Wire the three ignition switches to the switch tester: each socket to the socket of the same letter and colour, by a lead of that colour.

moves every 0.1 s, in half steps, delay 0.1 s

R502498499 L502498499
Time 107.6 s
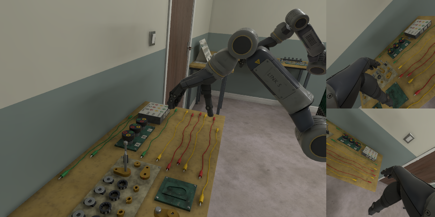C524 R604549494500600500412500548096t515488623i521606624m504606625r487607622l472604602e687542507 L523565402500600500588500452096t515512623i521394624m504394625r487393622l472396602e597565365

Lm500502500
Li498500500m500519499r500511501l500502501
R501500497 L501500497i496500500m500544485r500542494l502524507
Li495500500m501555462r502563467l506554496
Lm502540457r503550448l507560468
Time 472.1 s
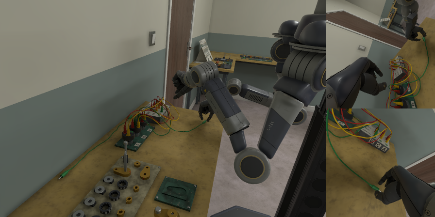C524 R562628514499600501419499558009t515530624i515564625m507544574r490541566l478539559e657598480 L515576461453580536482532407008t515470624i515437625m507456574r490460566l478461559e565593373

hold
hold
Rt500503500i500496500
Rt500504500i500495500
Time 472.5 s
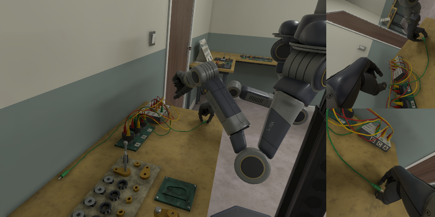C524 R562630514498600501419498558009t515530624i515563625m507544574r490541566l478539559e658598479 L515576461453580537482532407008t515470624i515437625m507456574r490460566l478461559e565593373

Ri501495500
Rt501504500i501495500
Rt501504500i501495500
Rt500504500i500495500
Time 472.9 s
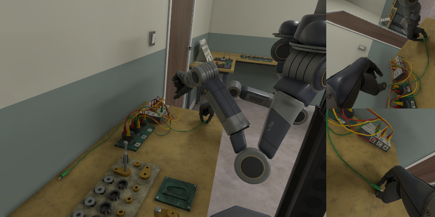C524 R562630514498600501419498558003t515533624i516558626m507544574r490541566l478539559e658598479 L515576461453580537482532407008t515470624i515437625m507456574r490460566l478461559e565593373

Rt500501500i500498500
Rt501505498i501495498r500500499
Rt501510497i501491496m500500497r500500497l501501498
Rt501512496i502489495
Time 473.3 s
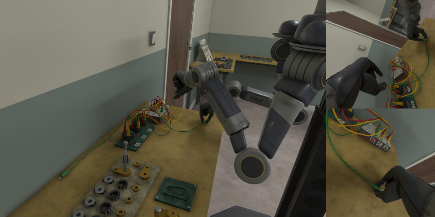C524 R562630514498600501419498558001t515533624i516556626m507544574r490541565l478539559e658598479 L515576461453580537482532407008t515470624i515437625m507456574r490460566l478461559e565593373

Rm500500497r500500497l501501497
Rm500500497r500500497
R502496499m500500497l500500498
R502478499m500500497r500500497l500500498 L502498508
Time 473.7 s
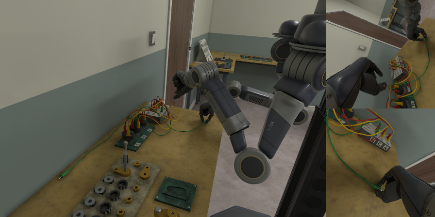C524 R562630514499600501419499558000t515534624i516555625m507544569r490541561l479540555e658598479 L515576461453580537482532407008t515470624i515437625m507456574r490460566l478461559e565593373

R500454500501498502500 L502496514
R500440500495494504500t502511497m500500497r500501497l500501498 L503494518
R500434500489488505500 L502492520
R496438501482482510500m500500497r500501498l500501498 L501490525
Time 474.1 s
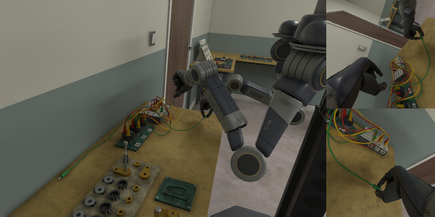C524 R561620514497600498417498556000t515534624i516555625m507544566r490541559l479540553e655599481 L516575465453581536482532407008t515470624i515437625m507456574r490460566l478461559e563593374

R494448502479478513500 L502490529
R492454502477474513500m500501498r500501498l500501498 L504490532
R490458501477474513500 L503490537
R485462498477476513500 L502488539
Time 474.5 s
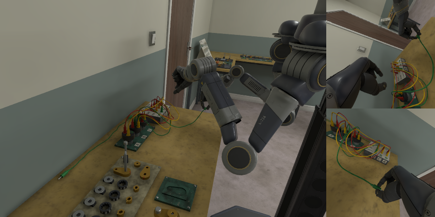C524 R559608513489597479408498538001t515534624i516555625m507545563r490542556l478542551e645602484 L515573473453581536483532407008t515470624i515437625m507456574r490460566l478461559e555589378

R482464497477476513500 L504488541
R480466498477474515500 L504488541
R480468498477474515500 L504488541
R478472496477476513500 L504490541
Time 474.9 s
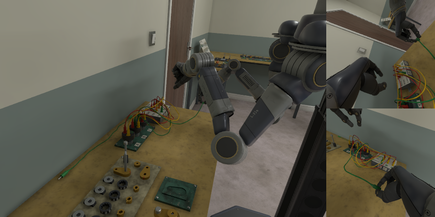C524 R555601512485591462403493523001t515534624i516555625m507545563r490542556l478542551e637603488 L516570481453581536482532407008t515470624i515437625m507456574r490460566l478461559e550586382

R476474497477476513500 L505492543
R474476496477474513500 L506494542
R471480494477474513500 L506494540
R469482495477476513500 L510498539
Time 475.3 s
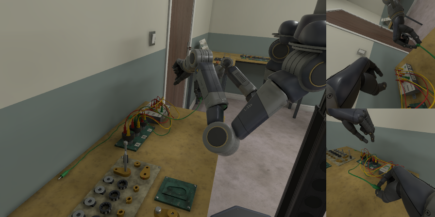C524 R549595511485581444401486505001t515534624i516555625m507545563r490542556l478542551e627603496 L516569490453581536482532407008t515470624i515437625m507456574r490460566l478461559e545583388

R469482495477476513500 L511502536
R467482493477476513500 L514506531
R464486492477476515500 L514510525
R464488490477476515500 L514514519
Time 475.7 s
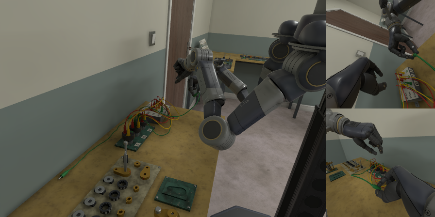C524 R540591509490567426404473488001t515534624i516555625m507545563r490542556l478542551e617601504 L519570499453580536482532407008t515470624i515437625m507456574r490460566l478461559e544582394

R461486489477476513500 L514518510
R459486489479476513500 L514518504
R457486490479476513500 L515516500e509508495
R457486490481478512500 L512514498e506506494
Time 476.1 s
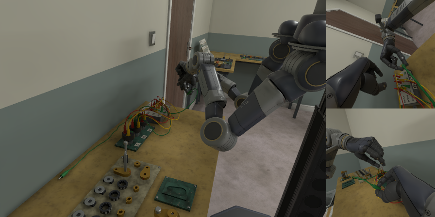C524 R531587507500552415411461476001t515534624i516555625m507545563r490542556l478542551e608597511 L521574501453580536482532407008t515470624i515437625m507456574r490460566l478461559e546584395

R463486488483482512500 L508512498
R479492492490490507500 L506506498
hold
hold
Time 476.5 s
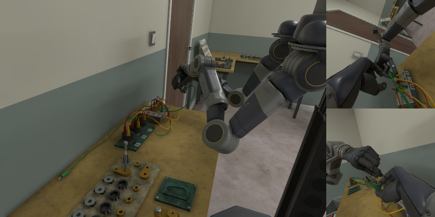C524 R526585505505545411416454472001t515534624i516555625m507545563r490542556l478542551e602594513 L522576501453580536482532407008t515470624i515437625m507456574r490460566l478461559e547585394

hold
hold
hold
R500500500 L499500498
R499502498
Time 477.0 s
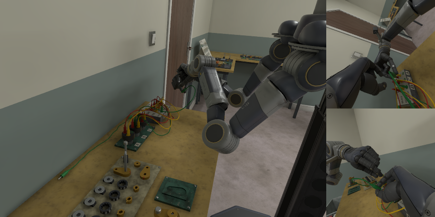C524 R526585505505545411416454472001t515534624i516555625m507545563r490542556l478542551e602594513 L522576501453580536482532407008t515470624i515437625m507456574r490460566l478461559e547585394

R501502498
L501498498
hold
hold
L520514498504500505500
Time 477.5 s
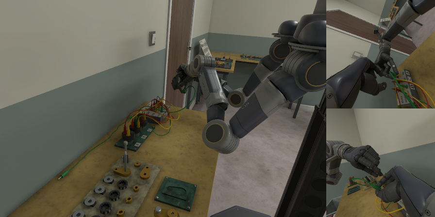C524 R526586505505545411416454472001t515534624i516555625m507545563r490542556l478542551e602594513 L522576501453580536482532407008t515470624i515437625m507456574r490460566l478461559e547585394

Rt502512496i501491497m500500499r499501500 L537526499507500510500
L540524500
L532516501501500504500
L517510501501500502500
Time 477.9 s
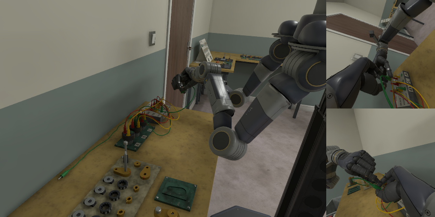C524 R526586505505545411416454472001t515535624i516556625m507545563r490543556l478542551e602594513 L528580501450577539481534408008t515470624i515437625m507456574r490460566l478461559e554590392

hold
L501500498
hold
hold
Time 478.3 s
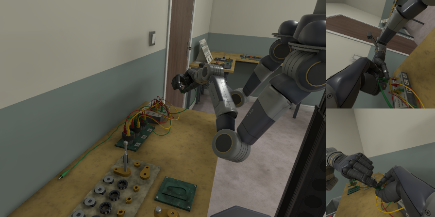C524 R525586505505545411415454472000t515535624i516556625m507545563r490543556l478542551e602594513 L530582501449577539481534408008t515470624i515437625m507456574r490460566l478461559e556591392

hold
hold
hold
hold
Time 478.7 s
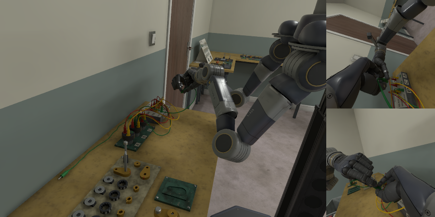C524 R526586505505545411416454472000t515535624i516556625m507545563r490543556l478542551e602594513 L530582501449577539481534408008t515470624i515437625m507456574r490460566l479461559e556591392

Lt500495500i500504500
hold
L504498499t500495500i500504500
Lt500495500i500504500
Lt500495500i500504500
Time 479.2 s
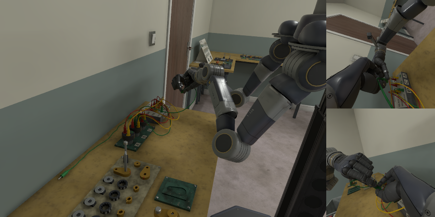C524 R526586505505545411415454472000t515535624i516556625m507545563r490543556l478542551e602594513 L530582501449577539481534408002t515466625i516440625m507456574r490460566l478461559e556591392

Lt500500499i500504500
Li500505500
Lt501494499i501503499
Lt501489498i501506497m500500497r500500497l500499498
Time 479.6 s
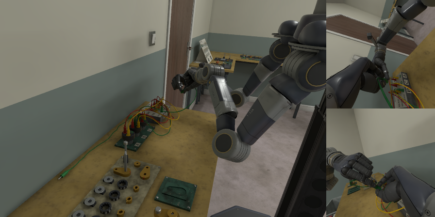C524 R526586505505545411416454472000t514535624i516556625m507545563r490543556l478542551e602594513 L530582501449577539481534408000t515465624i516445626m507456574r490460566l478461559e556591392

Ll501500497
L501500498m500500497r500500497l501499497
Lm500500497r500500497l501499498
Lm500500497r500500497l500500498
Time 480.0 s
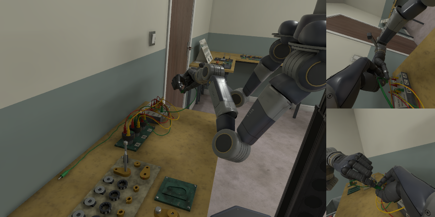C524 R526586505505545411416454472000t514535624i516556625m507545563r490543556l478542551e602594513 L530582501449577539481534408000t515462625i516444625m507456572r490460563l479461557e556592392

Lm500500497r500500497l500500498
hold
Rt502506498i501494498 Lm500500497r500499498l500499498
Rt500501500i500499500
Rt500499500i500501500
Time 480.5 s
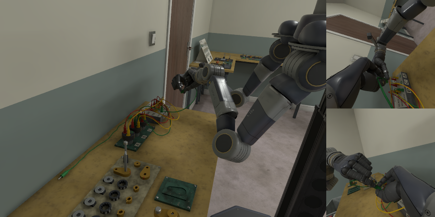C524 R526586505505545411416454472001t514535624i516556625m507545563r490543556l478542551e602594513 L530582501449577539481534408000t515461625i516444625m507456567r490459559l478460553e556592392

Rt500498500i500503500 Lm500499498r500499499l500499499
Rt500497500i499504500
hold
Rm500500501
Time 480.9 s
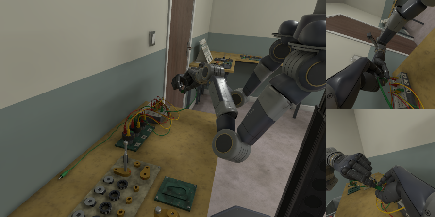C524 R526586505505545411416454472006t514531624i515561626m507545562r490543556l478542551e602594513 L530582501449577539481534408000t515461624i516444625m507455565r490458558l478458552e556592392

Rt501500500i500502500m500500502r500500503l500499501
R501494510t501500500m500499507r500499504l501498505
R500482534m500499505r500498507l500498504
R497476551505500503500i500501500m499499507r500499504l501499506 L497498503499498498500
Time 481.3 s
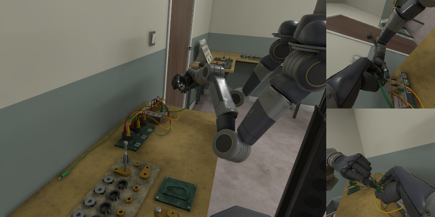C524 R525585507505545411415454472007t515531624i515563626m507544567r490542559l478540554e601594514 L530582501449577539481534408000t515461624i516444625m507455565r490458558l478458552e556592392

R496482556516500510500m499500505r500500503 L489500512498496494500
R494490550524500516500m500500505r500500502l501500504 L479502521495494489500
R494494544527500519500m500500502r500500502l500500502 L473504527493492483500
R495498537529500520500t500499501m500500501 L469502530492490481500
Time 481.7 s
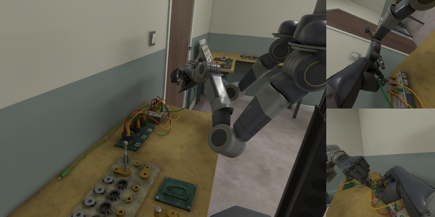C524 R524582521499559419421450465007t515531624i516563626m506543574r490541564l479539559e596587523 L525583505454582534488532406000t515461624i516444625m507455565r490458558l478458552e550588397

R493502533529500520500r500499501 L469502530492490480500
R494506529529500520500 L471502530492490480500
R494508529529500520500r500499501 L473500527492490480500
R494508527527500521500 L472500525490490480500
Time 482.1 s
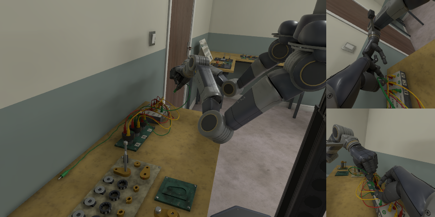C524 R521584529489574434429448453008t515530625i516563626m506543574r490540565l478539559e596585527 L519584512466591525500526403000t515461624i516444625m507455565r490458558l478458552e544580406

R496508526527500521500 L472502525492490480500
R496508526529500520500 L475504527492490480500
R495506525529500520500 L474506525492490480500
R495506525529500520500 L474508525492490480500
